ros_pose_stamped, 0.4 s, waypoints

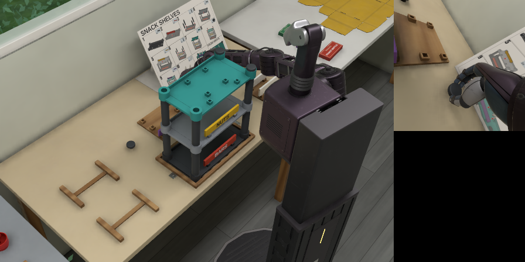R 652 -17 33, 2 2 -100, 68 73 3, 25, tips 13 19 104, 21 57 106, 5 57 106, -8 34 51, -18 34 46. Base. Camera -668 874 1405, 57 -41 -71, -58 -82 1
pose: {position: {x: 0.6519, y: -0.0175, z: 0.0332}, orientation: {x: 0.364, y: 0.931, z: 0.013, w: 0.003}}
gripper: {position: 0.0255}
thumb: {thumb_x: 0.0125, thumb_y: 0.0192, thumb_z: 0.1043}
index: {index_x: 0.0206, index_y: 0.0573, index_z: 0.1057}
middle: {middle_x: 0.0051, middle_y: 0.0572, middle_z: 0.1056}
ring: {ring_x: -0.0079, ring_y: 0.0340, ring_z: 0.0505}
little: {little_x: -0.0175, little_y: 0.0339, little_z: 0.0455}
base: {forward: 0.0000, left: 0.0000, turn_left: 0.000}

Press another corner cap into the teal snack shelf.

pose: {position: {x: 0.6516, y: -0.0176, z: 0.0455}, orientation: {x: 0.364, y: 0.931, z: 0.013, w: 0.003}}
gripper: {position: 0.0110}
thumb: {thumb_x: 0.0138, thumb_y: 0.0347, thumb_z: 0.1004}
index: {index_x: 0.0192, index_y: 0.0488, index_z: 0.1037}
middle: {middle_x: 0.0050, middle_y: 0.0496, middle_z: 0.1032}
ring: {ring_x: -0.0089, ring_y: 0.0350, ring_z: 0.0472}
little: {little_x: -0.0178, little_y: 0.0347, little_z: 0.0433}
base: {forward: 0.0000, left: -0.0001, turn_left: 0.000}
